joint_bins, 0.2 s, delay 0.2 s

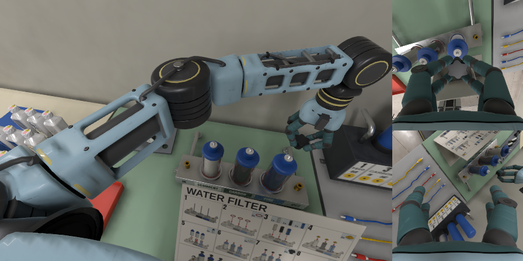R joints 35 106 -21 95 -47 96 115, 375 -436 1254, 12 47 -88, 34 81 48, 112, tips 19 -66 131, 19 66 131, -19 66 131, -19 -66 131. L joints 93 -12 -85 50 89 -95 148, 506 -101 1121, 0 0 -100, -5 -100 0, 16, tips 19 16 130, 19 -16 130, -19 -16 130, -19 15 129. Torso joints 810. Base. Head 25 50. Camera 124 29 1506, 58 27 -76, 42 -91 0

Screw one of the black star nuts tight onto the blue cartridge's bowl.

128 128 128 128 128 128 128 255 128 128 128 128 128 128 128 128 128 128 128 128 124 129 126 130 126 132 129 2 128 128 128 128 128 128 128 128 128 128 128 128 128 128 128 128 128 128
